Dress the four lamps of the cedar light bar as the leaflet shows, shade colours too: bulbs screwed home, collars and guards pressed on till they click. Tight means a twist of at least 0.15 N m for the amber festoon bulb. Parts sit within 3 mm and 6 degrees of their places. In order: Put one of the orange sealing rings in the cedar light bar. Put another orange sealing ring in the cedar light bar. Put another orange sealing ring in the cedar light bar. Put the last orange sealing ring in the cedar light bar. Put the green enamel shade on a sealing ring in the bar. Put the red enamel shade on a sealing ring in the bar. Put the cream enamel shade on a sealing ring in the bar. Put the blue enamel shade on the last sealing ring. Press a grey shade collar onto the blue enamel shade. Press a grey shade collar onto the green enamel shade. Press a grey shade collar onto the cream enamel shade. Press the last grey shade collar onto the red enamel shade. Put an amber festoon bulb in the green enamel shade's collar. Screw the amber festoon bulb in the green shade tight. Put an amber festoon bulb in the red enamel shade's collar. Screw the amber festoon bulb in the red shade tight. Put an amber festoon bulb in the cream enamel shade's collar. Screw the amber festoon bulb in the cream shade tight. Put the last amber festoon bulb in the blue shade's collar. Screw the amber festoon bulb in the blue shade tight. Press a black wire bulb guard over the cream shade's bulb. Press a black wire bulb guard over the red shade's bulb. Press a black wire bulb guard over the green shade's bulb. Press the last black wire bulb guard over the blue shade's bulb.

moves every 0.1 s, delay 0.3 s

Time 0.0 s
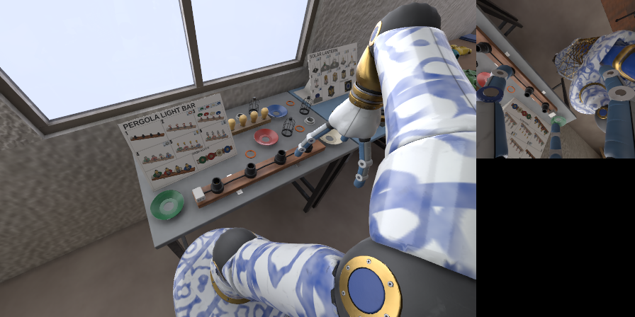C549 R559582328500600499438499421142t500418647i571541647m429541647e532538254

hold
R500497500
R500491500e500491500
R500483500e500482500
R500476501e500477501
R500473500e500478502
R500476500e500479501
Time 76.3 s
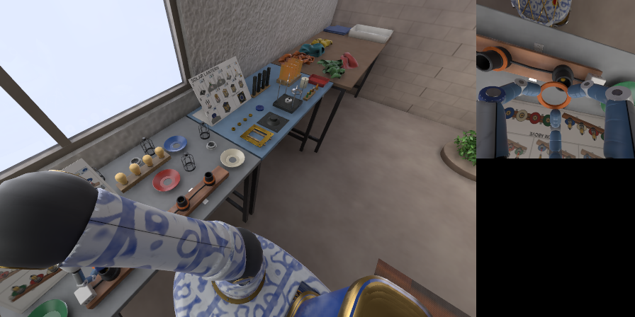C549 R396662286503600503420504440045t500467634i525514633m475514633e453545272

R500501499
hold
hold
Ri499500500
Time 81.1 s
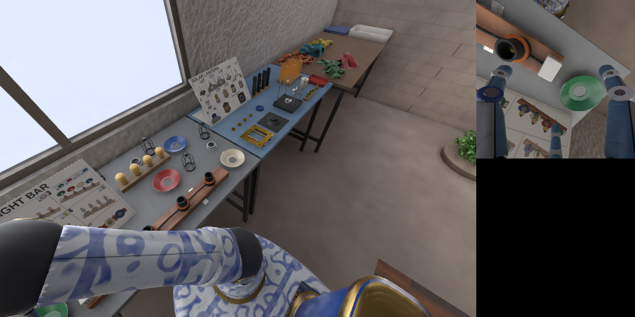C549 R371665262502600501445502417142t500418647i571541647m429541647e439559264

R483527484499496501500
R492522492
R497513497
R499506499
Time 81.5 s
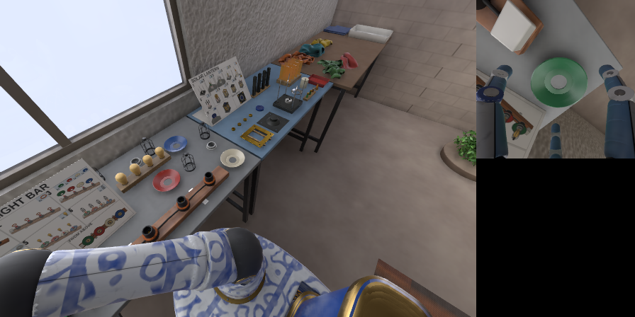C549 R359676251501600500458501409142t500418647i571541647m429541647e430575260

R499502500
hold
hold
hold
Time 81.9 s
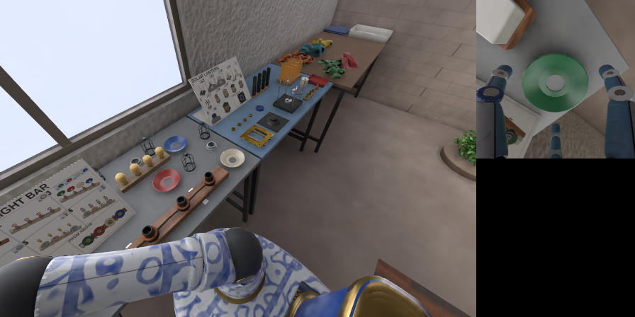C549 R358680250501600500458500409142t500418647i571541647m429541647e428578260

R500505501500499501500
R499510501
R499513501
R499513501
R500513500
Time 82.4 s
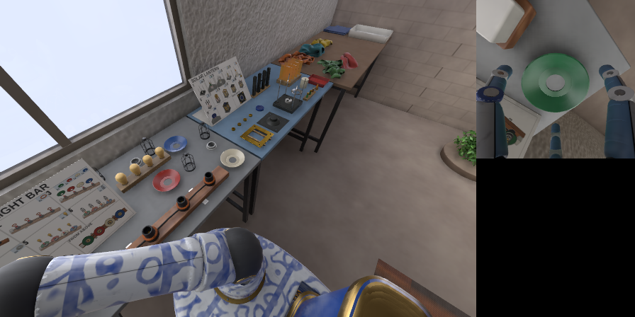C549 R358682250500600500459500409142t500418647i571541647m429541647e428579260

R500513500
R500508500
hold
hold
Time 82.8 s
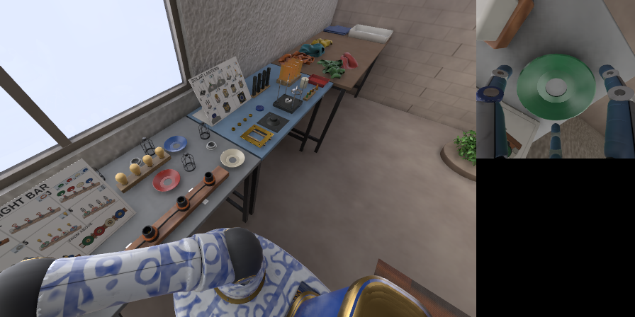C549 R357687250500600500459500409142t500418647i571541647m429541647e426583260

Rt500503500i498499500m502499500
Rt500508500i493496500m507496500
Rt500512500i490494500m510494500
Rt500510500i491495500m510494500
Rt500508499i492496499m504498499
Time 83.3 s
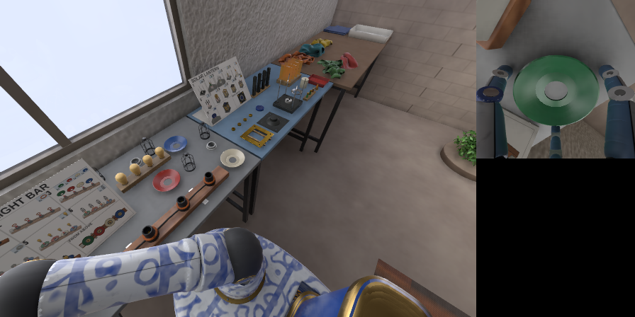C549 R357689250500600500459500409141t500422647i568539647m432539647e426583260

Rt500505500i497499500m500500499
Rt500496501i498499501m504498501
Rt500498502i495496502m509494502
hold
